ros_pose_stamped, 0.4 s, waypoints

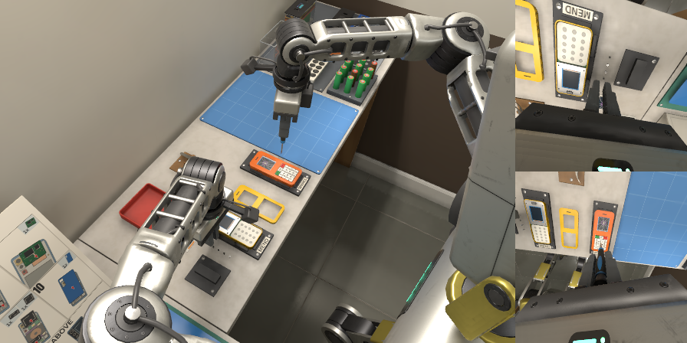R 479 -178 167, 0 0 -100, 53 -85 0, 16. L 465 68 40, 1 0 -100, -18 98 0, 8. Base. Camera 160 307 759, 38 -48 -79, -76 -65 3
right_pose: {position: {x: 0.4794, y: -0.1785, z: 0.1671}, orientation: {x: -0.962, y: -0.274, z: -0.001, w: 0.001}}
right_gripper: {position: 0.0158}
left_pose: {position: {x: 0.4654, y: 0.0678, z: 0.0398}, orientation: {x: -0.093, y: 0.996, z: -0.001, w: 0.003}}
left_gripper: {position: 0.0078}
base: {forward: 0.0000, left: 0.0000, turn_left: 0.000}

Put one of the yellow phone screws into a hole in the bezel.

right_pose: {position: {x: 0.4796, y: -0.1787, z: 0.1667}, orientation: {x: -0.962, y: -0.273, z: -0.001, w: 0.001}}
right_gripper: {position: 0.0000}
left_pose: {position: {x: 0.4640, y: 0.0711, z: 0.0267}, orientation: {x: -0.092, y: 0.996, z: 0.001, w: 0.001}}
left_gripper: {position: 0.0089}
base: {forward: -0.0001, left: 0.0000, turn_left: 0.000}
